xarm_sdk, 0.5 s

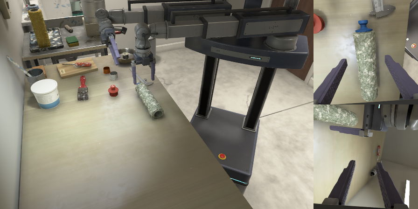R 484 -485 229, 59 64 -50, 33 37 87, 43. L 421 -388 110, 0 0 -100, -73 69 0, 80. Camera 1302 57 750, -72 -31 -63, -40 92 1
right.set_servo_cartesian([484.0, -484.5, 229.1, 119.8, 0.3, 137.5])
right.set_gripper_position(461)
left.set_servo_cartesian([421.1, -387.5, 109.8, 180.0, 0.3, -133.3])
left.set_gripper_position(848)

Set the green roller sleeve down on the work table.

right.set_servo_cartesian([484.5, -484.6, 238.2, 120.5, 0.3, 137.6])
left.set_servo_cartesian([420.9, -387.7, 122.1, 180.0, 0.2, -133.3])
